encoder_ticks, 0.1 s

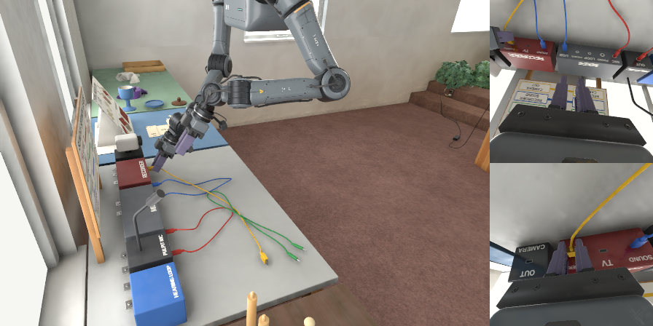R joints 5 -8 -48 58 34 -39 19, 437 34 49, 55 0 -84, -1 100 -1, 19. L joints -29 26 0 125 -25 -55 41, 374 280 236, 57 -5 -82, 9 100 0, 19. Torso joints 652. Base. Camera 535 1197 699, -34 -80 -49, -93 38 2
2109,1952,1499,2706,2435,1607,2270,19,1715,2347,2053,3467,1758,1427,2514,19,652,0,0,2048

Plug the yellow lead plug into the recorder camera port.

2125,1947,1506,2692,2429,1614,2274,0,1721,2347,2053,3465,1755,1425,2516,19,652,0,0,2048
